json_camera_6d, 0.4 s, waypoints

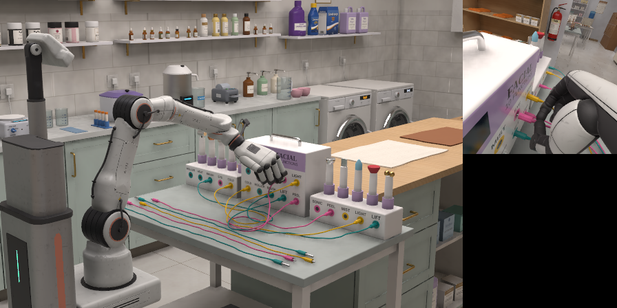R 159 108 2349, 37 82 43, 71 5 -70, 0, tips 24 57 155, 26 76 157, 9 62 103, -14 57 92, -30 55 83. Base. Camera 746, 0 -98 -22
{"arm": {"position": [0.159, 0.108, 2.349], "rotation": [0.599, -0.564, 0.569, 0.710, 0.045, -0.703], "gripper": 0.000, "thumb": [0.024, 0.057, 0.155], "index": [0.026, 0.076, 0.157], "middle": [0.009, 0.062, 0.103], "ring": [-0.014, 0.057, 0.092], "little": [-0.030, 0.055, 0.083]}, "base": [0.000, 0.000, 0.000]}

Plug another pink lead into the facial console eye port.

{"arm": {"position": [0.166, 0.105, 2.356], "rotation": [0.604, -0.563, 0.564, 0.703, 0.043, -0.710], "gripper": 0.000, "thumb": [0.026, 0.066, 0.151], "index": [0.028, 0.066, 0.152], "middle": [0.009, 0.062, 0.096], "ring": [-0.014, 0.057, 0.085], "little": [-0.029, 0.057, 0.077]}, "base": [0.000, 0.000, 0.000]}
